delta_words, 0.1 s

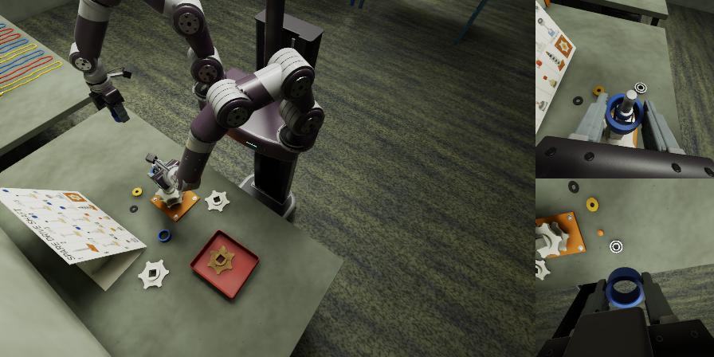R -507 687 674, 0 100 -1, -80 1 60, 47. L -356 770 488, -66 57 49, 59 0 81, 47. Base. Camera 1001, 4 85 52, 100 -4 0

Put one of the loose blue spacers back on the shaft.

R right 0 close 10 L down 28 near 1 tipaway 0 close 10
